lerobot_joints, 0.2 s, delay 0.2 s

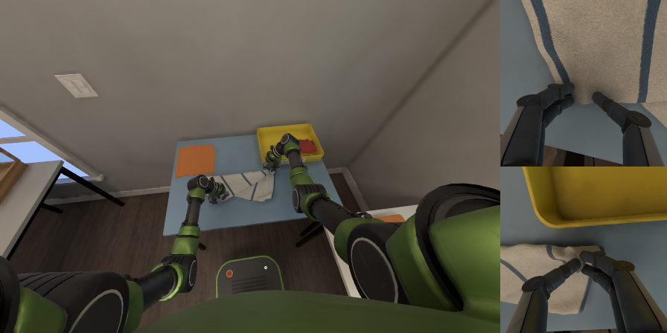R joints 7 31 52 40 -89 80, 639 -216 841, 0 0 -100, 0 -100 0, 0, tips 0 -12 143, 12 3 145, -12 2 146. L joints -7 4 84 37 -77 104, 500 112 799, 0 4 -100, 21 -98 -4, 25, tips 0 21 145, 12 -21 147, -12 -21 147. Torso joints 704. Base. Head -8 56. Camera 104 -11 1698, 55 -8 -83, -14 -99 0
{"right_j1.pos": 6.8, "right_j2.pos": 31.3, "right_j3.pos": 51.6, "right_j4.pos": 39.7, "right_j5.pos": -89.1, "right_j6.pos": 80.1, "right_grip.pos": 0, "right_thumb_x.pos": 0.0, "right_thumb_y.pos": -12.3, "right_thumb_z.pos": 143.4, "right_index_x.pos": 11.5, "right_index_y.pos": 3.0, "right_index_z.pos": 144.5, "right_middle_x.pos": -11.5, "right_middle_y.pos": 1.9, "right_middle_z.pos": 145.7, "left_j1.pos": -6.7, "left_j2.pos": 4.4, "left_j3.pos": 83.6, "left_j4.pos": 36.6, "left_j5.pos": -76.6, "left_j6.pos": 103.7, "left_grip.pos": 20, "left_thumb_x.pos": 0.0, "left_thumb_y.pos": 21.1, "left_thumb_z.pos": 145.0, "left_index_x.pos": 11.5, "left_index_y.pos": -21.4, "left_index_z.pos": 146.8, "left_middle_x.pos": -11.5, "left_middle_y.pos": -20.6, "left_middle_z.pos": 146.7, "t1.pos": 704.1, "forward.pos": 0.0, "left.pos": 0.0, "turn_left.pos": 0.0, "pan.pos": -7.9, "tilt.pos": 56.0}

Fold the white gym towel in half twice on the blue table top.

{"right_j1.pos": 6.8, "right_j2.pos": 31.4, "right_j3.pos": 51.4, "right_j4.pos": 39.7, "right_j5.pos": -89.1, "right_j6.pos": 80.1, "right_grip.pos": 0, "right_thumb_x.pos": 0.0, "right_thumb_y.pos": -4.1, "right_thumb_z.pos": 140.2, "right_index_x.pos": 11.5, "right_index_y.pos": -1.0, "right_index_z.pos": 142.6, "right_middle_x.pos": -11.5, "right_middle_y.pos": -6.0, "right_middle_z.pos": 141.6, "left_j1.pos": -7.4, "left_j2.pos": 4.9, "left_j3.pos": 82.4, "left_j4.pos": 36.4, "left_j5.pos": -75.8, "left_j6.pos": 104.1, "left_grip.pos": 10, "left_thumb_x.pos": 0.0, "left_thumb_y.pos": 15.2, "left_thumb_z.pos": 146.0, "left_index_x.pos": 11.5, "left_index_y.pos": -14.5, "left_index_z.pos": 146.9, "left_middle_x.pos": -11.5, "left_middle_y.pos": -13.5, "left_middle_z.pos": 146.8, "t1.pos": 703.9, "forward.pos": 0.0, "left.pos": 0.0, "turn_left.pos": 0.0, "pan.pos": -8.0, "tilt.pos": 56.0}
